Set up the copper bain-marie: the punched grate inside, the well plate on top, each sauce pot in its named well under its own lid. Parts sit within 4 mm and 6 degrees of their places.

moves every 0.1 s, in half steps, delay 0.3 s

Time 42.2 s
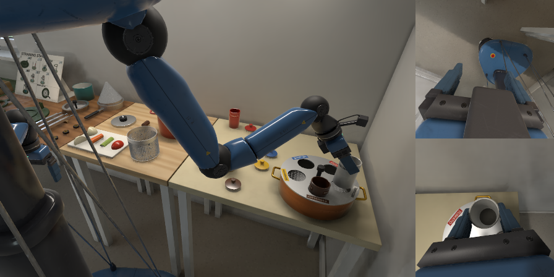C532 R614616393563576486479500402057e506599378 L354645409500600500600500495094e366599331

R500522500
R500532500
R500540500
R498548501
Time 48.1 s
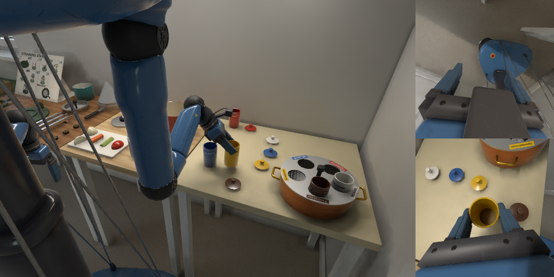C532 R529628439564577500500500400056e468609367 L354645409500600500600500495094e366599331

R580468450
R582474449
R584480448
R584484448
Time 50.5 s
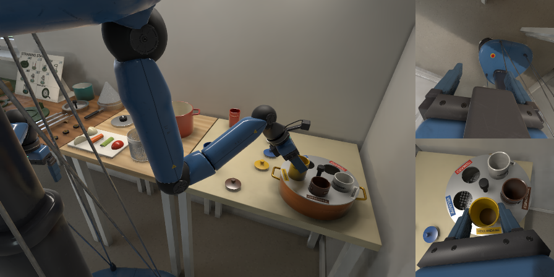C532 R581629407564577500499500400056e476608370 L354645409500600500600500495094e366599331

hold
hold
hold
hold
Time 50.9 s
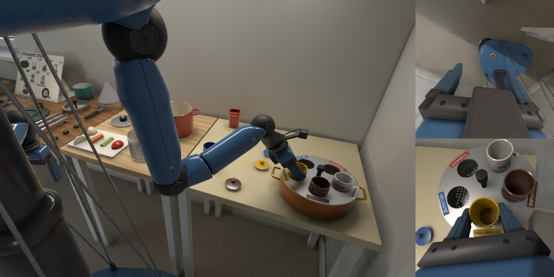C532 R581634407564577500499500400066e476608370 L354645409500600500600500495094e366599331

R500484500
R498468501500498500500
R488456506500496500500
R472454515500494500500
R444464531501490502500
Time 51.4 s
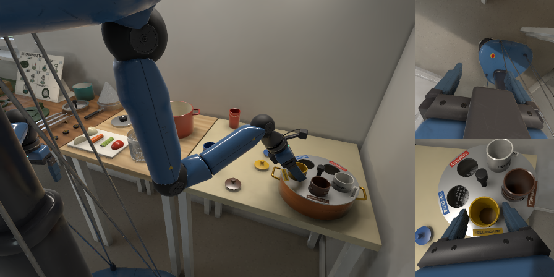C532 R581633407564577500499500400073e476608370 L354645409500600500600500495094e366599331

R423478542501486502509
R413486549499484503500
R409492551500482504500
R407498552500480504500
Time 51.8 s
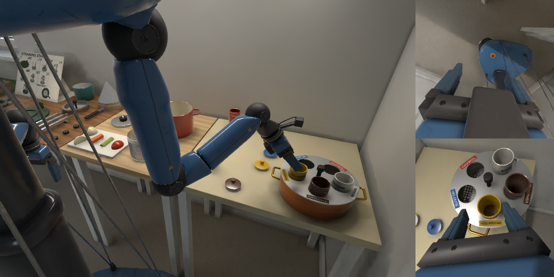C532 R572623412564577504506500400073e472609368 L354645409500600500600500495094e366599331

R407500552500480504500
R407502552500480504500
R409504551500478504500
R407506552500478504500
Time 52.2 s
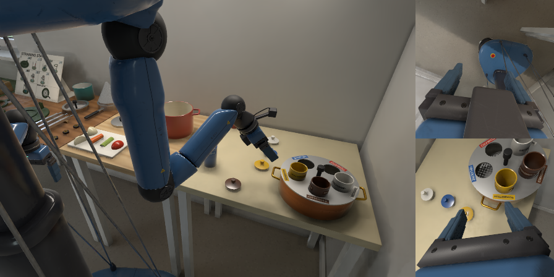C532 R551622423561578512520500402082e465609363 L354645409500600500600500495094e366599331

R407508552499480503500
R407510550499482503500
R409510551500482504500
R413512549500484504500
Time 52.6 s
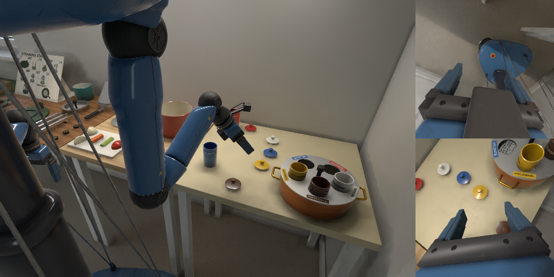C532 R534622433557580520533500406082e463608358 L354645409500600500600500495094e366599331

R422516545500486504500
R442518532499488503500
R464516521499492503500
R483510511
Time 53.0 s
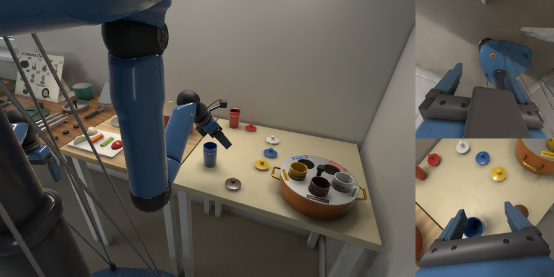C532 R512625444552581527546500411082e466608357 L354645409500600500600500495094e366599331

hold
hold
hold
R498512501
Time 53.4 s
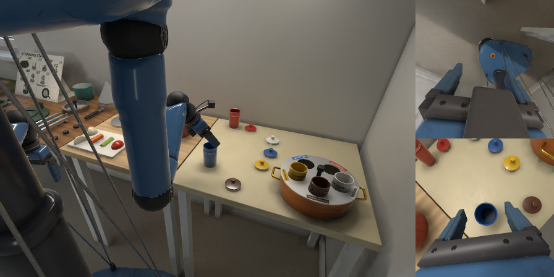C532 R505627448550582529550500413082e466608357 L354645409500600500600500495094e366599331

R498524501
R500536500
R500544500500500500465
R500540500
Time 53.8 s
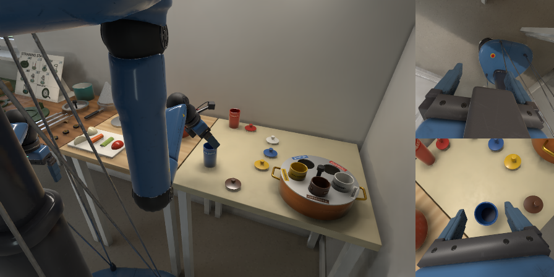C532 R505630448550582529550500413082e466608356 L354645409500600500600500495094e366599331

R500530500
hold
R500504500
hold
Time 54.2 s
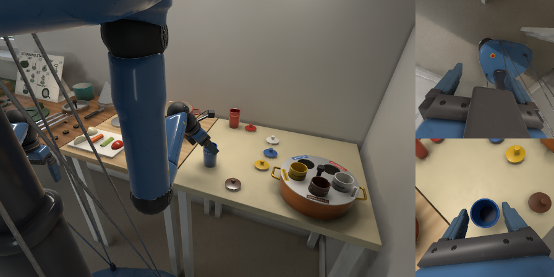C532 R505639448550582529550500413058e466608354 L354645409500600500600500495094e366599331

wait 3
R500490500
R505476497
R522456495500504500500
R541446488500506500500
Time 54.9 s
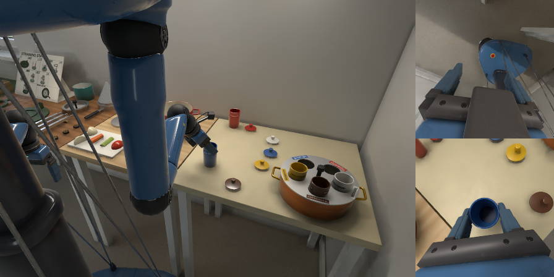C532 R505639448550582529550500413057e466608354 L354645409500600500600500495094e366599331

R562446482500508500500
R580452477499510498500
R593460475499512498500
R596466473500514500500
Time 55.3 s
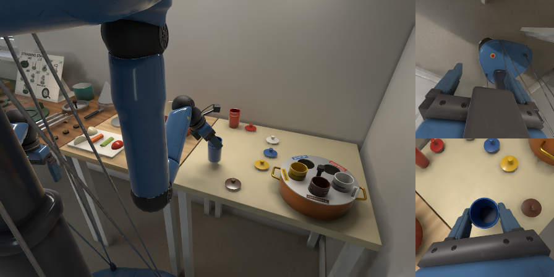C532 R513628446550582527547501412057e466608358 L354645409500600500600500495094e366599331

R596468473500514500500
R596472473499514498500
R597474471499516498500
R597478471501516497500
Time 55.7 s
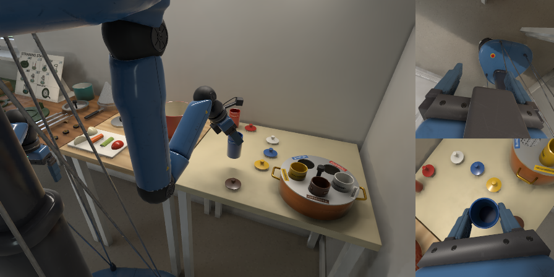C532 R534620440552582522538501408057e468609366 L354645409500600500600500495094e366599331

R598480472501514497500
R599482474499514498500
R598484472500514500500
R598486472500514500500
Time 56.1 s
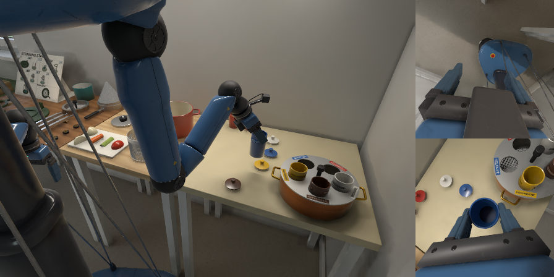C532 R556616434555582516528501404057e476608374 L354645409500600500600500495094e366599331

R598490472499514498500
R598494472499512498500
R588500475500512500500
R573506481500510500500
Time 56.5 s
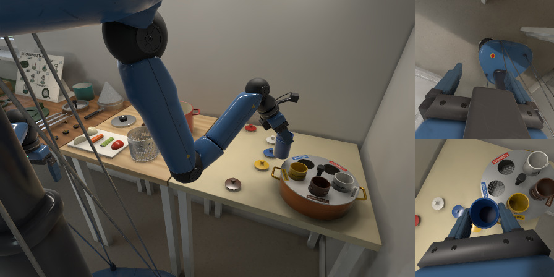C532 R575613429556582511519500402057e486606380 L354645409500600500600500495094e366599331

R550512488499506498500
R528516493501504497500
R512510496
R502502499500500500500
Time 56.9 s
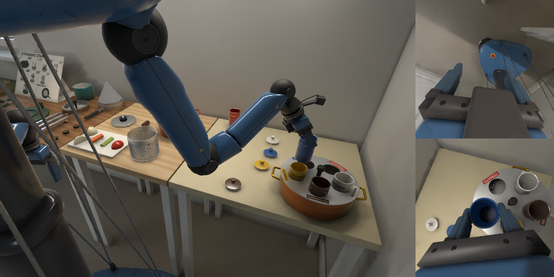C532 R594615424557582506511500401057e499601384 L354645409500600500600500495094e366599331

hold
hold
R500508500
R500516500
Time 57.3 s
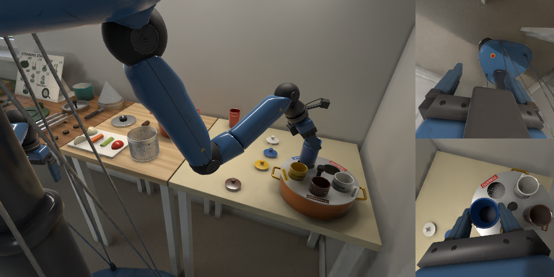C532 R595616424557582506510500401057e499601384 L354645409500600500600500495094e366599331

R498520501
R498522501
R500530500
R500540500
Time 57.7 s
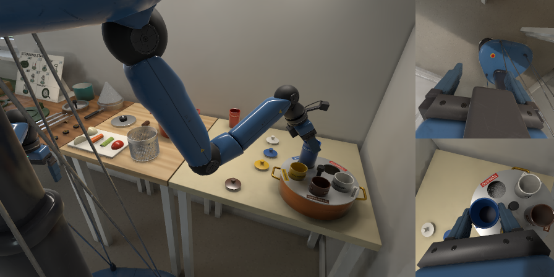C532 R595619424557582506510500401057e498602383 L354645409500600500600500495094e366599331

R500548500
R500550500
R500538500
R497524499500500500516
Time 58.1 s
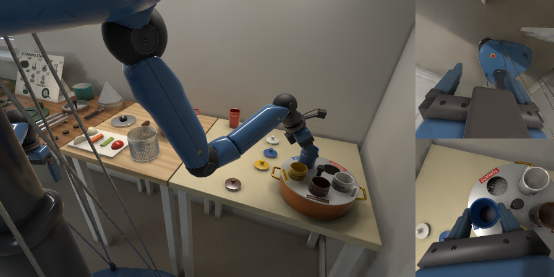C532 R595628424557582506510500401057e496603382 L354645409500600500600500495094e366599331

R497510499
hold
R500502500
hold
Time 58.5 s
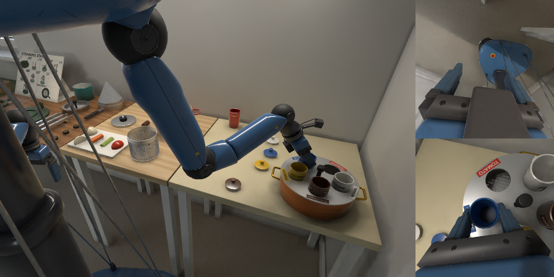C532 R595634424557582506510500401060e494603381 L354645409500600500600500495094e366599331

hold
hold
hold
R500482500
R499464503
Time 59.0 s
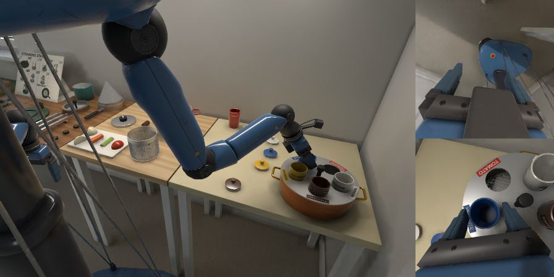C532 R595634424557582506510500401073e494603381 L354645409500600500600500495094e366599331

R495442512500498500500
R488428524500496500500
R475432551501492497500
R462448575501486497509
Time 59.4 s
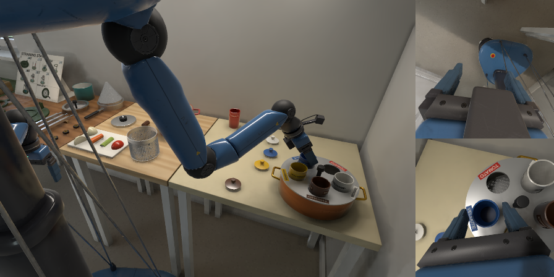C532 R595629424557582506510500401073e495603382 L354645409500600500600500495094e366599331

R455464588499484498500
R453478593499482498500
R453490596502482499500
R453494596502480499500
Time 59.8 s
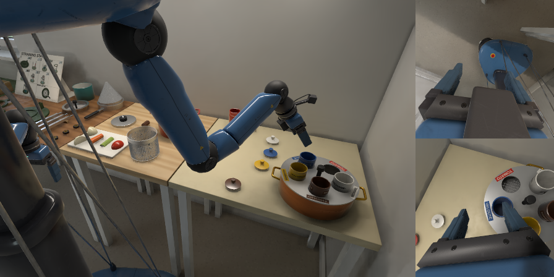C532 R588615437558581511518500402073e497601386 L354645409500600500600500495094e366599331

R453496596501480497500
R450502595501480497500
R450506595502480499500
R453506596502480499500
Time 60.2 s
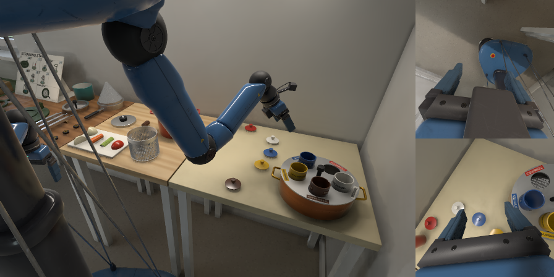C532 R576613461557580520534500406082e494599395 L354645409500600500600500495094e366599331

R453508596501478497500
R452512594503478496500
R451514593504480498500
R450514595502482499500
